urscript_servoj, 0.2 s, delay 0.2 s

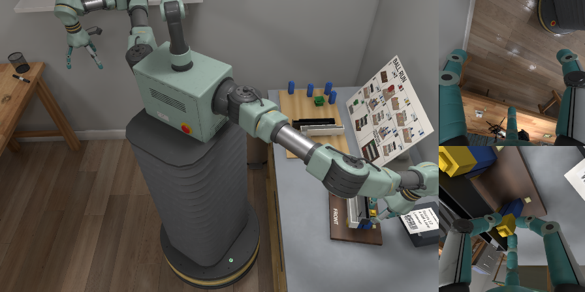R joints 83 108 -106 71 -104 105 -128, 111 -686 110, -14 31 -94, -60 -79 -17, 28, tips 0 -26 146, 13 8 145, -21 14 146. L joints 100 41 72 115 -61 -119 -28, 49 606 280, 0 0 -100, 0 -100 0, 142, tips 0 82 147, 71 -41 147, -71 -41 147. Torso joints 421. Base. Camera -608 -653 1170, 49 42 -77, 58 -81 -7
servoj([1.4494, 1.8797, -1.8556, 1.2475, -1.8229, 1.8371, -2.2305]) # right
rq_move(204) # right
set_thumb([0.000, -0.026, 0.146]) # right
set_index([0.013, 0.008, 0.145]) # right
set_middle([-0.021, 0.014, 0.146]) # right
servoj([1.7391, 0.7144, 1.2652, 2.0137, -1.0634, -2.0847, -0.4815]) # left
rq_move(0) # left
set_thumb([0.000, 0.082, 0.147]) # left
set_index([0.071, -0.041, 0.147]) # left
set_middle([-0.071, -0.041, 0.147]) # left
set_torso([0.421])
set_base([0.000, 0.000, 0.0000])

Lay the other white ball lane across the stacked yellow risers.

servoj([1.4301, 1.9066, -1.7465, 1.2809, -1.9063, 1.9494, -2.2536]) # right
rq_move(193) # right
set_thumb([0.000, -0.025, 0.147]) # right
set_index([0.022, 0.013, 0.147]) # right
set_middle([-0.022, 0.013, 0.147]) # right
servoj([1.7414, 0.7149, 1.2622, 2.0122, -1.0645, -2.0862, -0.4803]) # left
set_torso([0.420])
